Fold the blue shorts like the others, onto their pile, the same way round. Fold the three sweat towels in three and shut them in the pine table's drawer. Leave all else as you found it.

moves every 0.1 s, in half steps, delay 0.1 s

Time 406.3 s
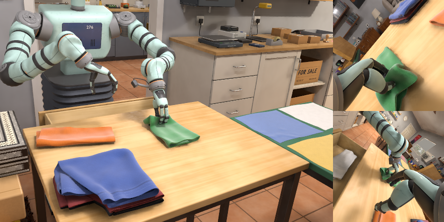C522 R446595532509600501599491511059t512504605i518575606m503575605e358587546 L498621534501600500450500587009t513469603i517448605m503448605e502580627

R526510488495488501500t500499500i500501500m500501500 L461494549500496500500
R528512489496488500500 L460496551502496501500e511508521
R531512491496488500500t500499500 L459496550502496501500t503480492
R533512496495488501500 L460498548502496501500
R534514502495488501500 L461498547m500508497
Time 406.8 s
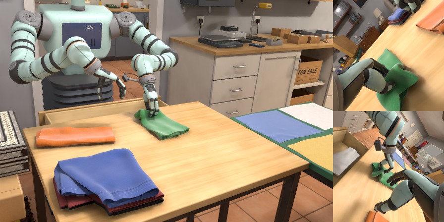C522 R454598528508600499597492524060t512503605i518576606m503576605e367584547 L488620546500600499447501585008t513469603i517448605m503448605e506583635

R537514508495488501500 L461498547502498501500
R541514513495486501500 L460496548
R547516519493486503500 L460498548i500517494
R551516523493486503500 L462498545
R554516527493484503500 L465498540
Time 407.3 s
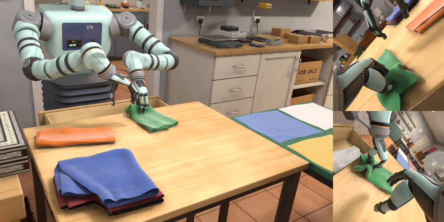C522 R466604530506600496593496536061t512503605i518576606m503576605e379581550 L477620559500600499446501584008t513469603i517448605m503448605e507587640

R553516529495484501500 L469498533t502479491m501508497
R547516530495486501500 L476498528
R544516531496488500500 L480498523
R540512531497490498500 L483498518i498517493
R533510531498492499500 L487498513
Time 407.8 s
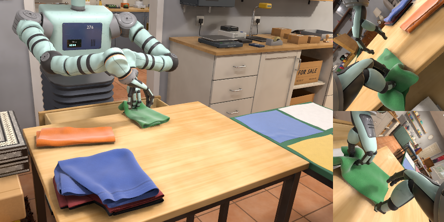C522 R480609537504600492587500549061t512503605i518576606m503576605e394575557 L470620567500600500446500584008t514469604i519449606m504449605e506589642

R524508526498492499500 L492498509
R517504519498494499500
R507500511
hold
hold
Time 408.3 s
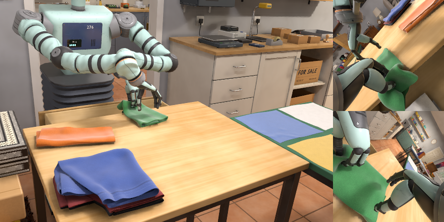C522 R487612543505599491584500554061t512503605i518576606m503576605e401572562 L468620569500600500446500584008t513469604i517449605m504449605e506590643

hold
hold
hold
R492496502
hold
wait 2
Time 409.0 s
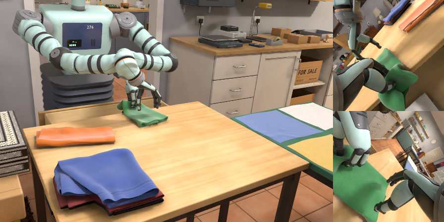C522 R486612543505599491584500554061t512503605i518576606m503576605e400573562 L468620569500600500446500584008t513469604i517449605m504449605e506590642

hold
R497502505i500501500
R499510509t500505500i500498500m500498500
R502518513502498501500t500501500i500500499
R502522513t500502500i499500500
R499524509502498501500t501509500i500495500m500496500
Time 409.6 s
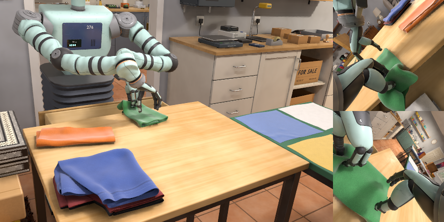C522 R487614544505600492584500555057t513505605i518575606m503575605e401574563 L468620569500600500446500584008t513469604i517449605m504449605e506590642

R497526505t500501500i500498500m500499500
R496524502t500506500i500495500m500498500
R496520502t500496500i500502500m500501500
R496514502i500502500
R495508504
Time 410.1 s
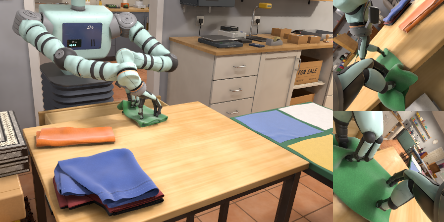C522 R488622545504600493583500556050t513509605i518572606m503573605e403574565 L468620569500600500446500584008t513469604i517449605m504449605e506590642

R495504504t500497500
R495502501t500496500m500501500
R495500501 L497498501
Rt500496499m500502500
Rt500496499i501502500
hold
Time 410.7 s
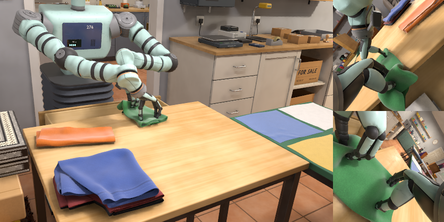C522 R488623545505600493583500556054t513506605i517573606m503573605e403574566 L468620569500600500446500584008t513469604i517449605m504449605e506590642

Rt500499500i500501500m500501500
Rt500505500i500498500m500498500
R495502501t501510500i500495500m500497500
Ri500495500m500497500
R495500501i500495500m500497500
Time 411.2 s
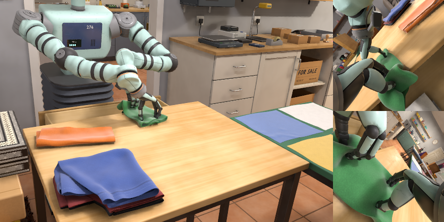C522 R488623545505600493583500556049t513510604i518571605m503572605e403574566 L468620569500600500446500584008t513469604i517449605m504449605e506590642

Rt500503500
Rt500501500i500498500
Rt500498500m500498500
Rt500497500
Rt499500500i500497500m500497500
Rt500504500m500499500
Rt500511499i500493500m500497500
Rt501518497i500489499m500495499
Rt501519496i500487498m500493499
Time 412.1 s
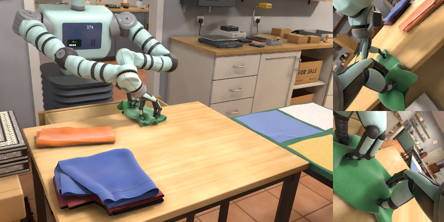C522 R488623545505600493583500556038t513517604i517566605m503568605e403574566 L468620569500600500446500584008t513469604i517449605m504449605e506590642

Ri500489498m500493499
Rt500506499i500493499
Rt500501501i500496500
Rt500499501i500497500m500498501
Ri500498500
Rt500502500i500497500m500497500
hold
Rt500504499i500495499
Rt501510497i500492498m500495499
Rt501514495i500489497m500494498
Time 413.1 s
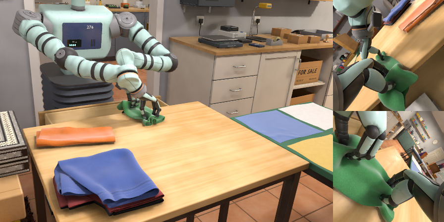C522 R488623545505600493583500556021t513526603i517558605m503560605e403574566 L468620569500600500446500584008t513469604i517449605m504449605e506590642

Rt502518494i500487497m500493498
Ri500488497
Rt502516495i500488497m500494499
Rt502515494
Rt502516494i499487496m501493499
hold
Rt502517494
Rt502517493i500487496m500493498
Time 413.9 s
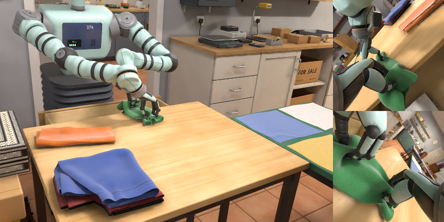C522 R488623545505600493583500556011t513530603i518554605m504555605e403574566 L468620569500600500446500584008t513469604i517449605m504449605e506590642

hold
Rt502517493
Ri500487496
Rt502518493
hold
Ri499487496m500493498
Ri499486495
Rm500492497
hold
R495500501 L497496501
R492492502 L496490502
R491482504 L495482504
R490472506 L494476506
R490464506 L491472507
R490460506t502518492 L493470508
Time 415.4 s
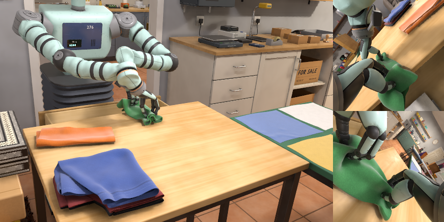C522 R487620545504600493583500556010t514531603i518553605m504554605e401576565 L468617570499600500446500584008t513469604i517449605m504449605e506589642

R490462506 L493470508
R490466506 L493472508
R491470504 L494476506
R492476505 L495482504
R495482504 L493486503
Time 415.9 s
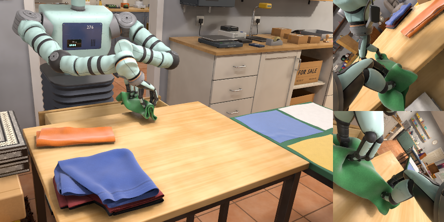C522 R485612546504600493583500556010t514531603i518553605m504554605e399576562 L467611571500600500446500584008t513469604i517449605m504449605e507586640

R496488502
hold
hold
hold
hold
R487494499500506500500m500493498 L493496503500506500500
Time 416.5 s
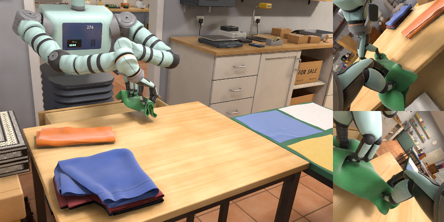C522 R485610547504600493583500556010t514531603i518553605m504554604e398576561 L466609571500600500446500584008t513469604i517449605m504449605e507585639

R474492496500514500500 L489494507500512500500
R464492495500520500500 L483492509501520498500
R457492493500524500500e450526475 L479492508501526498500
R453492493500526500500 L479494508500526500500
R452492495500528500500 L479494508499526502500
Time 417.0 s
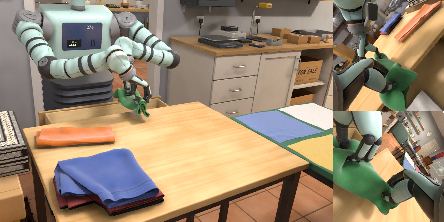C522 R477608545503600492591500541010t513531603i518553605m504554605e390582557 L463608573500600500461500592008t514469604i517449605m504449605e508585640

R452494495502528501500 L479494508500528500500
R452496495502528501500e449514479 L480496507500528500500m500508497
R451496496502528501500e448510481 L480498507500528500500t501478491
R452496499502528501500 L479496508500526500500
R451496501502528501500 L478496510500526500500
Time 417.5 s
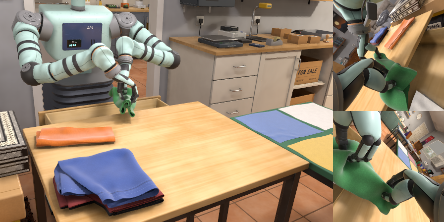C522 R465608544501600491599500516010t512531603i518552605m504554605e375587551 L458608574500600500486500599007t515469604i516448606m503450605e509586643

R450496503502528501500 L479498508502528501500i500518493
R449496504502528501500 L480496507502528501500t500478490m501508496
R449498504502528501500 L480496507500526500500i501519493
R449498504501528503500t504519493 L480498507500526500500
R449496504501528503500 L479498504500528500500
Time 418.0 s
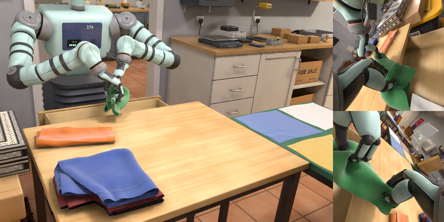C522 R451608545499600492600500490010t511531603i518552605m504554605e362591549 L452608576500600500511500599006t516468604i517448606m504451605e509587644

R449498504501528503500 L477498503500528500500t499478490
R449498504501526503500t504519492i499487495m500492497 L477498503502526501500
R449498507503526502500 L478498501502526501500m500507497
R449500507503528502500 L479500499500528500500
R449502507501528503500 L478502501500528500500
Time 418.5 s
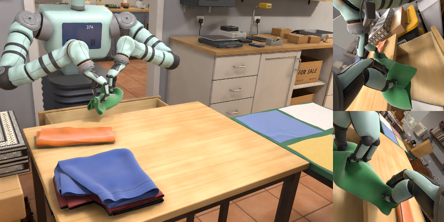C522 R438608546496600495594502466009t510531603i517552605m504554605e351592549 L447608576500600500536500593005t519468604i519449606m504452604e508587643

R448502509501528503500 L478502501500526500500
R450502510502528504500e472504504 L479502499500526500500i498519492
R453502509502528504500 L479504499500528500500
R454502510501528503500 L479504499500528500500
R456506511501528503500t506520492 L482506499502528501500
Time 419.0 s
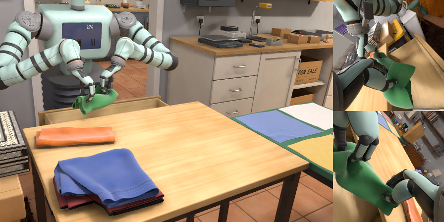C522 R425609548493600497582504443009t509531603i517552604m504554604e342593549 L441609575500600499559500581004t519467604i517448606m504453604e506588641

R458508512502528504500 L483508497502526501500
R457510514501530505500 L484512495500526500500
R459514515500528504500 L485516494501528498500
R463518515501528503500m500492498 L486520492501528498500
R469522514502528504500 L488522493500526500500
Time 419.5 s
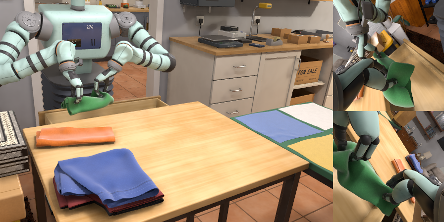C522 R413613552490599500565507424009t509531603i517551604m504554604e336592550 L436613573500600500578500563004t520467604i516448606m504453604e504589638

R474526512501526505500 L493528496500526500500
R482536510501520503500i500487495 L497538498500520500500e481526500
R490546508501514503500 L498546499500514500500e480532509
R494558506499510502500m500492497 L499560502501508498500e480534514
R495566504500506500500e484544542 L501570503501504498500e480536518
